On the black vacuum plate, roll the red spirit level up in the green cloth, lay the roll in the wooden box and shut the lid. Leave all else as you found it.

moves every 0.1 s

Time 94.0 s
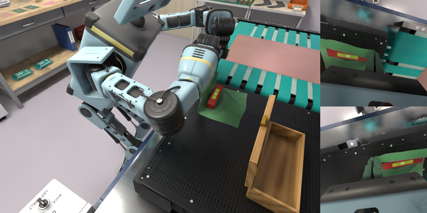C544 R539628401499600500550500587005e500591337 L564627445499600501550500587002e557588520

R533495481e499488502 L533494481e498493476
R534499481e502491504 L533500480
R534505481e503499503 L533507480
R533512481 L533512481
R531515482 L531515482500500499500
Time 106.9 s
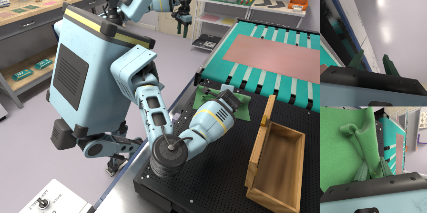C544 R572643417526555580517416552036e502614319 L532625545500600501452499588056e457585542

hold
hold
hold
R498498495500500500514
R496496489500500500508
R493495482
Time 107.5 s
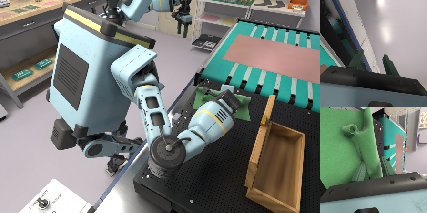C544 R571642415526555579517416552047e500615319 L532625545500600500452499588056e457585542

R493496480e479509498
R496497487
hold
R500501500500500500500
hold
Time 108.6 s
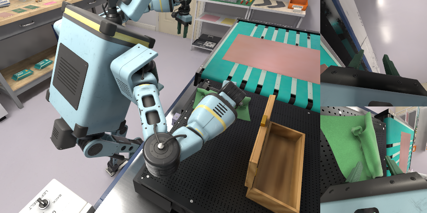C544 R569635407523568569521427565074e498611318 L532625545500600501452499588056e457585542

R501502506475500508500e544472509
R503511510473500509500e555479517
R505513511472500510500
R504513511472500510500
R503513510472500509500
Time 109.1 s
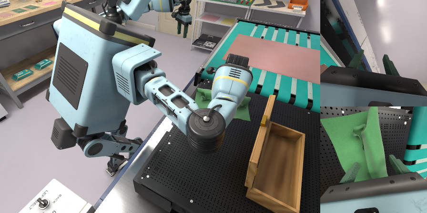C544 R570641412508596526530473592088e527599329 L532625545500600501452499588056e457585542

R502512507474500508500
R501510504478500507500
R501505501487499504500
hold
hold
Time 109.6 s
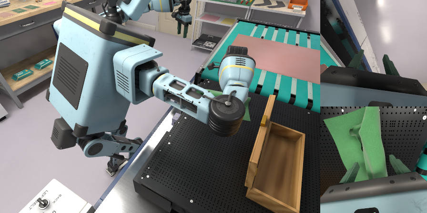C544 R571644414500600500530500595088e544599343 L532625545500600500452499588056e457585542

R499500500
R500501501500500500460
R500501500500500500460
R500500500500500500460
R500499500500500500460
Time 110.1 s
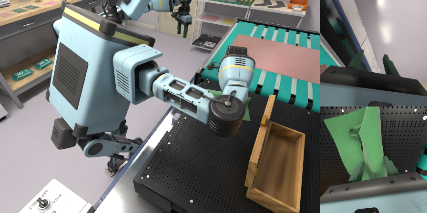C544 R571644414500600500530500595049e544599343 L532625545500600500452499588056e457585542

R500500500500500500460
R500500499500500500490
R500500500500500500490
R500500500500500500490
R500500500500500500490
hold
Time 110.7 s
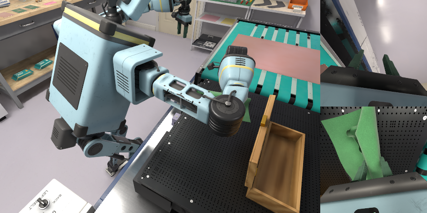C544 R571644414500600499530500595036e544599343 L532625545500600500452499588056e457585542

R500500500502500499500
R500498501511500496500
R501496503520500494500
R501495502524501492500e463501469
R500495502525501492500e459503470
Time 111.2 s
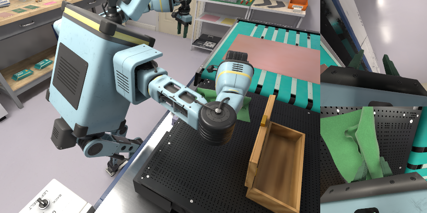C544 R571643415508597524530475592036e533598333 L532625545500600500452499588056e457585542

R500495503526500492500e457503473
R501496503525500491500e458505477
R501498502525500492500e459508480
R500499502525500492500
R501500501525500492500
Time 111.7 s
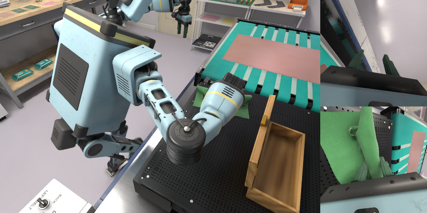C544 R571643416520576562523435572036e511602321 L532625545500600500452499588056e457585542

R501501501523500492500e470525492 Le501500500
R501501501514500495500
R501501501505500498500
hold
R500500500
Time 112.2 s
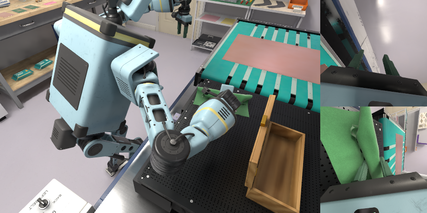C544 R572643417526554580516416552036e503609319 L532625545500600500452499588056e457585542

R500500498500500500515
R498499494500500500508
R496497489
R494498483
R494495481
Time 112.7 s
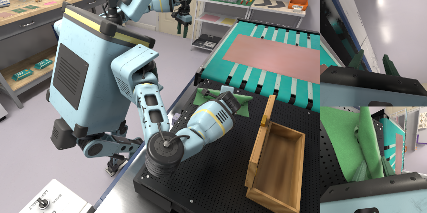C544 R570642412526554580517416552044e498610318 L532625545500600500452499588056e457585542

R495496487
hold
hold
hold
R499489496491500503540
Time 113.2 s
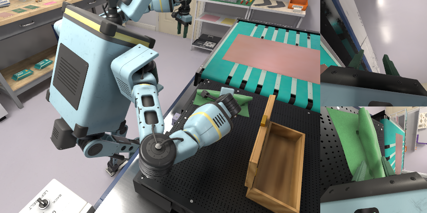C544 R569641409526554580517416552044e494611317 L532625545500600500452499588056e457585542

R498480493483500506540
R499488499478500507540e531470506
R502502507475500508529e544475511
R504510511473500509500e556480519
R504513511472500510500
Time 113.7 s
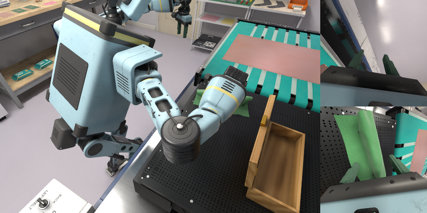C544 R569638410516585550526447581088e513597322 L532625545500600501452499588056e457585542

R504513511471500509500
R503514510472500509500
R502512507474500508500
R501510503478500507500
R500505501487500504500
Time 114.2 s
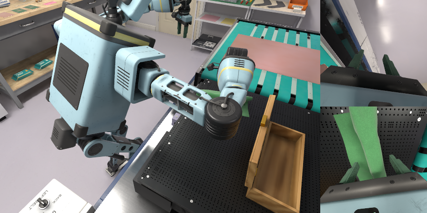C544 R571644414502600504531496595088e542598341 L532625545500600501452499588056e457585542

hold
hold
hold
R500501500500500500460
R500501500500500500460
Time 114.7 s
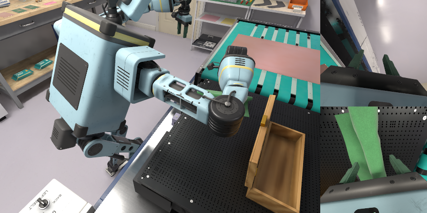C544 R571644414501600500531500595085e544599343 L532625545500600501452499588056e457585542

R500500500500500500460
R500499500500500500460
R500500500500500500460
R500500500500500500460
R500501500
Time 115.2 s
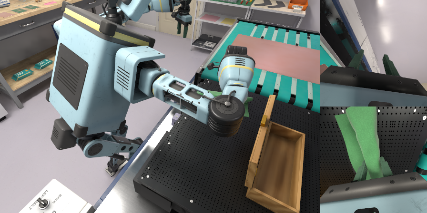C544 R571644414501600500531500595036e544599343 L532625545500600500452499588056e457585542

hold
R500501500502500500500
R501499502511500497500
R501497503520500494500
R500495502524500492500e461491468
R500495502525500491500e457494469
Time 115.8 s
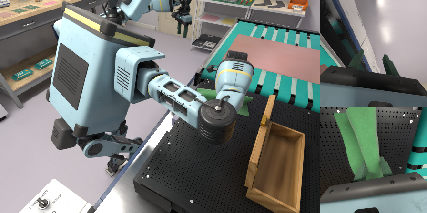C544 R571643415507598519530480593036e533596333 L532625545500600500452499588056e457585542

R501496503526500492500e457496473
R501498503525500492500e458499476
R501499502525500492500
R501499502525500492500
R501500501525500492500
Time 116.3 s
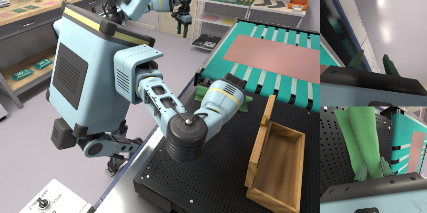C544 R571643416521572566522431569036e511596321 L532625545500600500452499588056e457585542

R501500501523500492500e472525491
R501500500514501495500
hold
hold
hold
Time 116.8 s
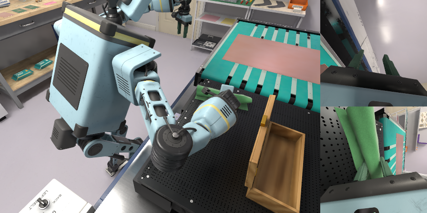C544 R571643417526555579517416552036e504603318 L532625545500600500452499588056e457585542

hold
R499498495500500499514
R496496489500500499508
R493496482
R493496480
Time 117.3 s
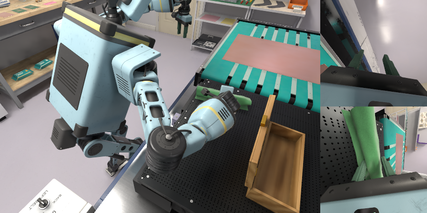C544 R570642412527555579516416552044e498604317 L532625545500600500452499588056e457585542

R496496487
hold
hold
R500501500
hold
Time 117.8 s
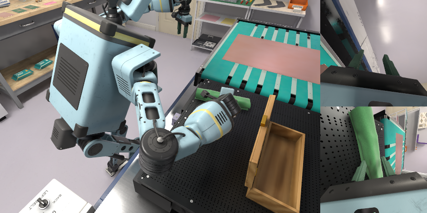C544 R569641409526555579516416552044e495605317 L532625545500600500452499588056e457585542

hold
R499489496492500503540
R498479494483500506540e514472502
R499487500477500508540
R501502506475500509500
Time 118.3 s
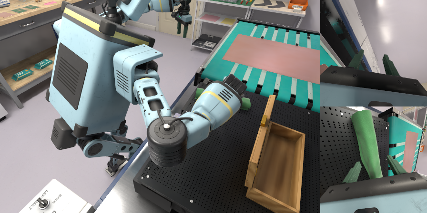C544 R568635407522572566522431569077e501595318 L532624545500600501452499588056e457585542

R503511510473500509500
R504513511472500509500
R504514511472500509500
R504513510472500509500
R503512507474500508500
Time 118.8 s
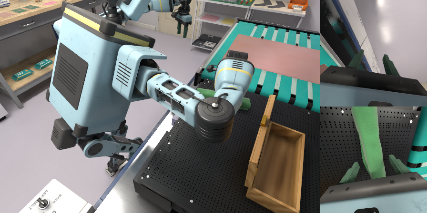C544 R571642414506599516530483594088e532592333 L532625545500600501452499588056e457585542

R501510504478500507500
R500505501487500504500
R500501500
hold
hold
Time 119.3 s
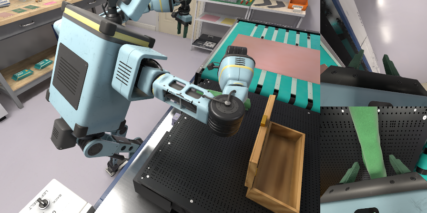C544 R571644414501600500531500595088e543598343 L532625545500600501452499588056e457585542

R500501501500500501460
R500500500500500501460
R500500500500500500460
R500500500500500499460
R500500500500500500460
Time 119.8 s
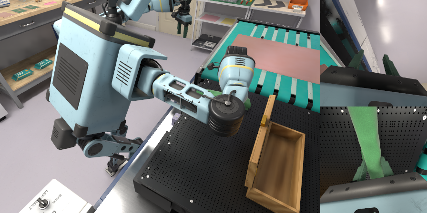C544 R571644414501600500531500595039e543598343 L532625545500600501452499588056e457585542

R500500500500500500490
R500500500502500500490
R500498501510500497490
R500496503520500493490e469484473
R500495503525500492500e459482468
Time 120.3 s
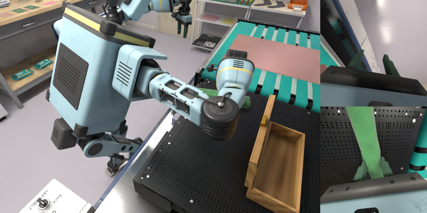C544 R571644415507598520530479593037e537595336 L532625545500600500452499588056e457585542

R501495502525500492500e457485470
R501496502525500492500e458490475
R501497503525500492500
R501498502525500492500
R501499502525500491500
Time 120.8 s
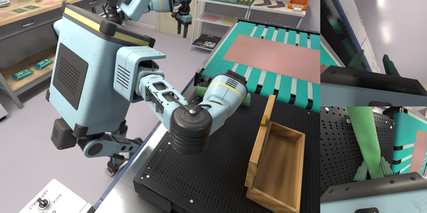C544 R571643416520576562523435572037e515590323 L532625545500600500452500588056e457585542

R501500502525500491500
R501501502523501492500
R502501501514501495500
hold
hold
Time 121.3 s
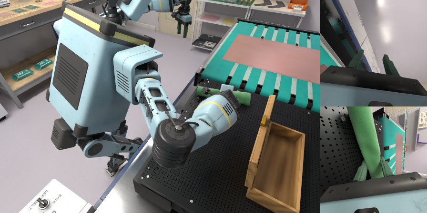C544 R572643417527555579517416552037e505598319 L532625545500600500452499588056e457585542

hold
hold
R498499494500500500514
R496497488500500500508
R494495482
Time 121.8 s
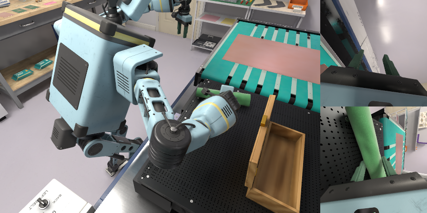C544 R571642415527555579517416552048e502598318 L532625545500600500452499588056e457585542

R493495480
R495497487500499500500
R498499496
hold
hold
